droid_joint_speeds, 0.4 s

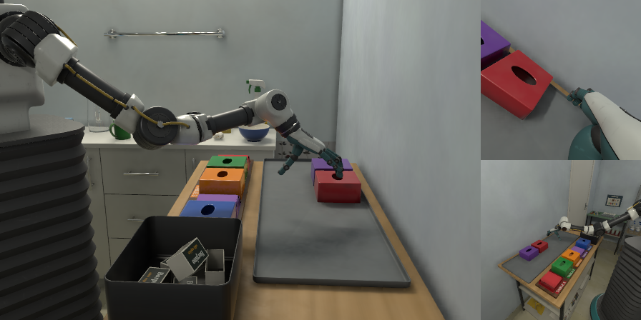R joints 39 27 58 0 -69 37, 571 -548 104, 0 0 -100, 65 -76 0, 96, tips 15 -31 112, 21 124 112, 4 124 113, -13 125 109, -29 120 89. Torso joints 399. Base. Camera -396 -1248 486, 68 68 -28, 71 -71 -1

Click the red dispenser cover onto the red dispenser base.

[-0.02, 0.01, 0.03, 0.01, -0.01, 0.00, 0.00, 0.000, 0.000, 0.000, 0.000, 0.000, 0.000, 0.000, 0.000, 0.000, 0.000, 0.000, 0.000, 0.000, 0.000, 0.000, 0.000, 0.200, 0.009, 0.002]
